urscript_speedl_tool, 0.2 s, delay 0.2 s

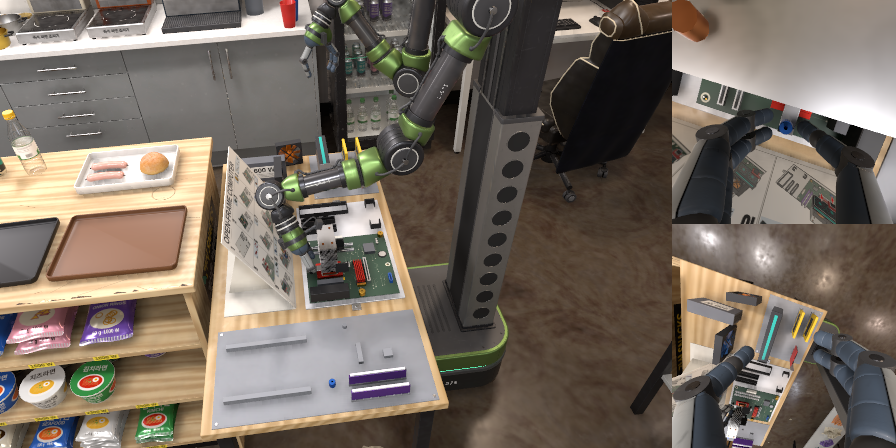R -82 723 1608, 0 100 0, 86 0 51, 65, tips 0 -42 145, 12 40 146, -12 40 146. L -113 1012 1011, 27 95 17, 34 7 -94, 26, tips 0 23 146, 12 -20 146, -12 -20 147. Base. Camera 1068, -3 65 76, 100 4 0

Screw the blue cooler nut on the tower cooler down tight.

speedl(in_tool([0.000, 0.000, 0.000, 0.00, 0.00, 0.00]), a=5) # right
rq_move(123) # right
set_thumb([0.000, 0.000, 0.000]) # right
set_index([0.000, 0.000, 0.000]) # right
set_middle([0.000, 0.000, 0.000]) # right
speedl(in_tool([-0.003, 0.006, 0.007, -0.02, -0.08, -0.32]), a=5) # left
rq_move(205) # left
set_thumb([0.000, 0.000, 0.000]) # left
set_index([0.000, 0.000, 0.000]) # left
set_middle([0.000, 0.000, 0.000]) # left
set_base([0.000, 0.000, 0.00])
